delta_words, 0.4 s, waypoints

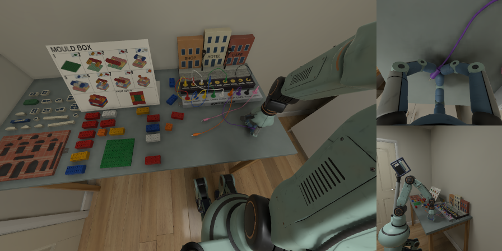R 310 541 293, 0 100 -1, 32 1 95, 10, tips 0 -15 132, 9 6 129, -10 7 130. Base. Camera 552, 0 87 50, 100 0 0

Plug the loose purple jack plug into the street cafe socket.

R up 21 tipaway 0 close 10t500505498i498497498m503496498 B500500500
